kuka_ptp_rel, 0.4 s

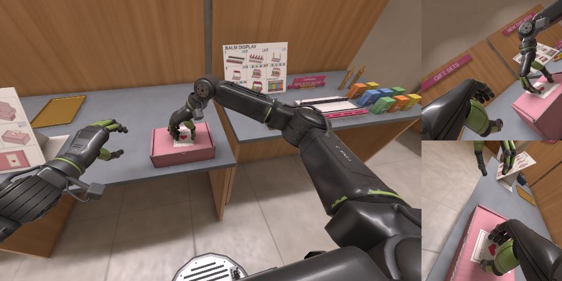R joints 80 24 -74 79 90 -68 -21, 541 -14 943, -1 -6 -100, 29 96 -6, 48, tips 16 13 125, 22 75 126, 4 77 126, -13 75 122, -27 77 109. L joints 25 63 -29 138 15 -44 53, 478 174 1026, 65 -26 -71, -66 28 -70, 50, tips 15 -14 124, 21 -79 126, 4 -79 125, -12 -80 121, -28 -82 109. Torso joints 386. Base. Camera 102 -17 1357, 68 -16 -71, -23 -97 0

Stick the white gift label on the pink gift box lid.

R: PTP_REL {A1 -0.77, A2 2.11, A3 -1.22, A4 5.34, A5 -2.75, A6 -0.32, A7 6.09}
R: GRIP(40.8)
R: SET_thumb({thumb_x -0.6, thumb_y 2.6, thumb_z -0.5})
R: SET_index({index_x -0.1, index_y -0.1, index_z -1.0})
R: SET_middle({middle_x -0.1, middle_y -1.8, middle_z -1.2})
L: PTP_REL {A1 0.09, A2 -0.07, A3 -0.10, A4 -0.24, A5 0.07, A6 0.13, A7 -0.10}
L: GRIP(50.2)
